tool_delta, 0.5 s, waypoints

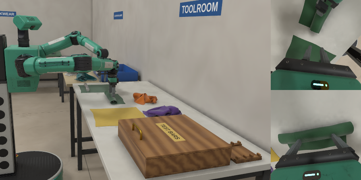R -151 485 1820, 1 100 1, -27 -1 96, 110. L -239 424 1973, 1 100 0, -83 1 -56, 31. Base. Camera 1378, 1 24 97, 100 -4 0

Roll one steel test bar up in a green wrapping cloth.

R497500504500500500500 L501499501500500500500 B500500500
